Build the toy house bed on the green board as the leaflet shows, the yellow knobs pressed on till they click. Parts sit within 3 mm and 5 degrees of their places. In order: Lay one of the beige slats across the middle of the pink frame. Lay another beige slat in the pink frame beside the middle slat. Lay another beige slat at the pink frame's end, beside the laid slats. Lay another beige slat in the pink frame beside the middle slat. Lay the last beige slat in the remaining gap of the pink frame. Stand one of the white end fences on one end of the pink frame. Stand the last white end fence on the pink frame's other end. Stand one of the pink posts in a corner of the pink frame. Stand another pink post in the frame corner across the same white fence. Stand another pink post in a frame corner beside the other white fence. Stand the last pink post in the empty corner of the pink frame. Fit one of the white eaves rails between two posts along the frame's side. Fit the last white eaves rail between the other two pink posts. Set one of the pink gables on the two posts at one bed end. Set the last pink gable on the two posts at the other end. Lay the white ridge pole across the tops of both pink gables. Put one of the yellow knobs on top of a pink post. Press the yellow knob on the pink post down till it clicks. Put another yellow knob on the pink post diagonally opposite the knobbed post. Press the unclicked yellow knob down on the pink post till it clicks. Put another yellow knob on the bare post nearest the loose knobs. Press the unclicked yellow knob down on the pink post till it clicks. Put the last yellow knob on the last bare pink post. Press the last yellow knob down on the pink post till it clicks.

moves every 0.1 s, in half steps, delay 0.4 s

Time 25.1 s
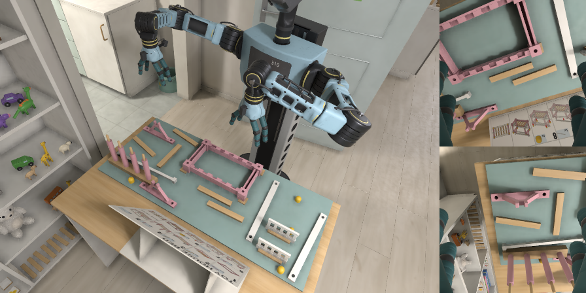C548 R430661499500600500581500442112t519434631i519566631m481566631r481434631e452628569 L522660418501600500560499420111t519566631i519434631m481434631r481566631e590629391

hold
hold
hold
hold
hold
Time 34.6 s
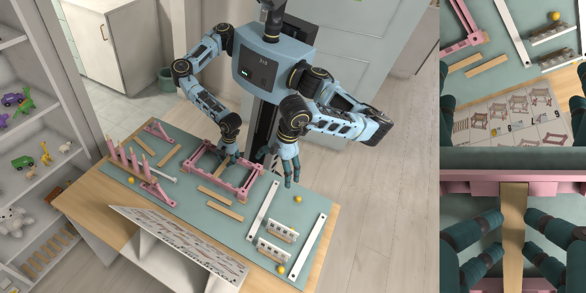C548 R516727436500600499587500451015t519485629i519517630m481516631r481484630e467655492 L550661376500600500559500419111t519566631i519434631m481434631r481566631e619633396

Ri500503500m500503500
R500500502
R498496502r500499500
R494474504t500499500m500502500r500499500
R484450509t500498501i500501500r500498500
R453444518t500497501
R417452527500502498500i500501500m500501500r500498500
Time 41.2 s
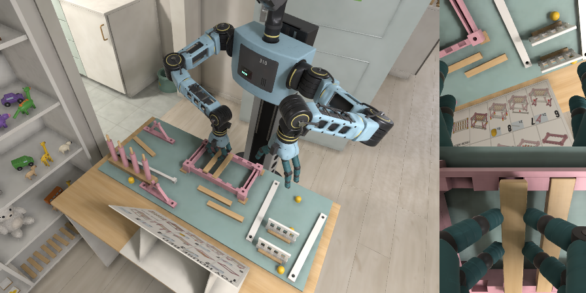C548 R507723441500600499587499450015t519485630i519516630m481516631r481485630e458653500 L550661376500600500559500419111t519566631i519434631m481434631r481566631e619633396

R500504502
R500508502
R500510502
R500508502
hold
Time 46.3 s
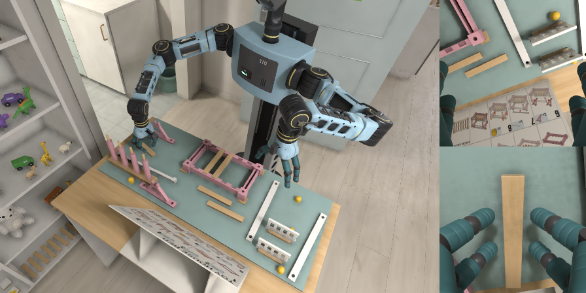C548 R425732456500600500431500428032t519476631i519524631m481524631r481476631e444655527 L550661376500600500559500419111t519566631i519434631m481434631r481566631e619633396

hold
hold
hold
Rt500505500i500491500m500495500r500505500
hold
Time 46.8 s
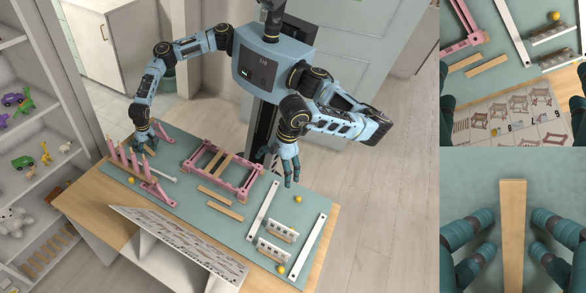C548 R425734456500600500431500428032t519476631i519524631m481524631r481476631e445655526 L550661376500600500559500419111t519566631i519434631m481434631r481566631e619633396

Ri500496500
Rt500506499i500496500m500496500r500505500
Rt500506499m500496500r500505500
Rm500496500
Rt500505498i500492497m500492497r500509497
Rt500517493i500473487m500474488r500528487
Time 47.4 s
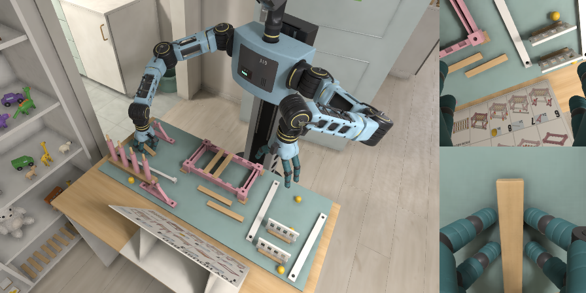C548 R425734456500600500431500428023t519479631i519518631m481519631r481481631e445655526 L550660376500600500559500419111t519566631i519434631m481434631r481566631e619633396

Rt500527485i500460473m500461474r500541473
Rt500528485i500459472m500461473r500542472
R506484500498496500500t500527485i500461472r500541472
R514456499498490500500i500460472
R538430496500472500500
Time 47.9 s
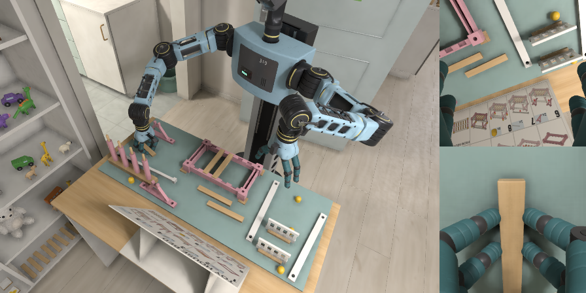C548 R425734456500600500431500428016t519483630i519515630m481515630r481483630e445655526 L550661376500600500559500419111t519566631i519434631m481434631r481566631e619633396

R574414493500448502500i500460471
R608420489500424502500
R628432487502408500500e496468496
R636448486502402500500m500461472
R638462486502400500500
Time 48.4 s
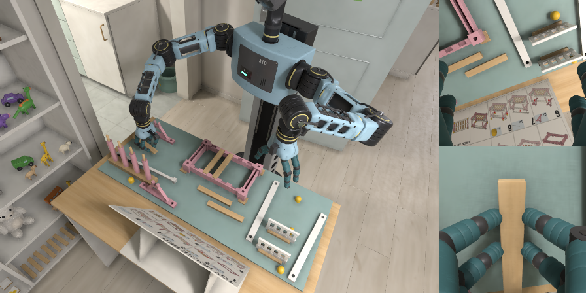C548 R430726455500600499441499420015t519484630i519515630m481515630r481484630e443652529 L550661376500600500559500419111t519566631i519434631m481434631r481566631e619633396

R638470486502400500500
R638476486502400500500
R637482484502400500500
R637488484502400498500e521494435
R637502484502402498500
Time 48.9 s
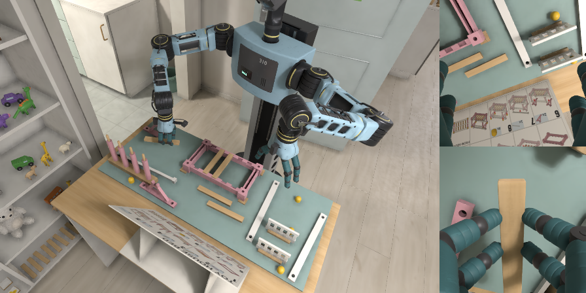C548 R457715452499600499503499400015t519484630i519515630m481515630r481484630e443647527 L550661376500600500559500419111t519566631i519434631m481434631r481566631e619633396

R638518486502402500500
R620538489500414500500
R588558492500436500500i500459470r500541472
R552558498500462498500
R524538499
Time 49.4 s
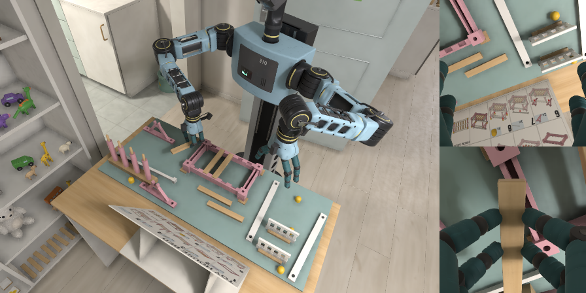C548 R485714448499600500568501426015t519484630i519515630m481515630r481484630e448647514 L550661376500600500559500419111t519566631i519434631m481434631r481566631e619633396

hold
R502504502498498500500
hold
hold
R500502502498500498500
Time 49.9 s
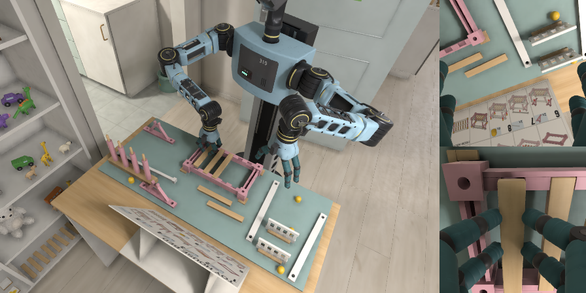C548 R497723447500600500586501450015t519484630i519515630m481515630r481484630e452652507 L550661376500600500559500419111t519566631i519434631m481434631r481566631e619633396

R498504502498500496500
R498508502
R498510502
R500510502
hold
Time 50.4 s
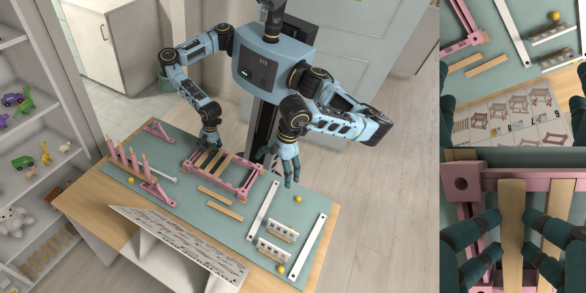C548 R497724447500600499587499450015t519484630i519515630m481515630r481484630e452652507 L550661376500600500559500419111t519566631i519434631m481434631r481566631e619633396

R500504502
R500504504
R500508504
R500510504
R500508502
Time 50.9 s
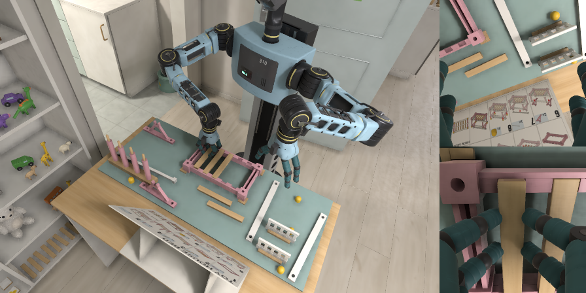C548 R497725447501600499587499450015t519484630i519515630m481515630r481484630e452653508 L550661376500600500559500419111t519566631i519434631m481434631r481566631e619633396

hold
Rt500526487
hold
hold
Rt500514495i500476488m500477489r500523489 L490510502500512500500t500488500i500512500m500512500r500488500
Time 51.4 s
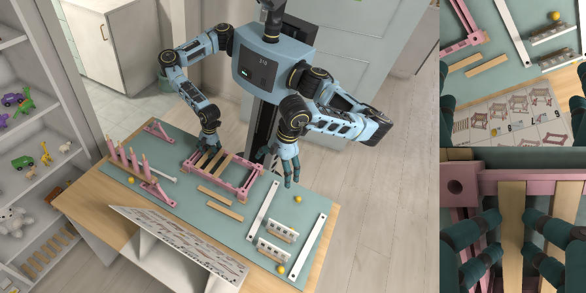C548 R497727447501600499587499450015t519484630i519515630m481515630r481484630e452654508 L550661376500600500559500419111t519566631i519434631m481434631r481566631e619633396

Rt500500499i500501500m500500501r500500499 L478526501500526500500
Rt500498500i500502500m500502500r500498500 L466554501500540500500t500489500i500511500m500511500r500489500
Rt500497500i500503500m500503500r500497500 L458578500500550502500t500490499i500510499m500510499r500490499
L450606500500560502500t500489500i500511500m500511500r500489500
Rt500499500 L442624498500570502500t500489500i500511500m500511500r500489500
L438636501498576502500t500488500i500512500m500512500r500488500
Ri500503500m500502500r500499500 L436642501498578502500t500488500i500511500m500511500r500489500
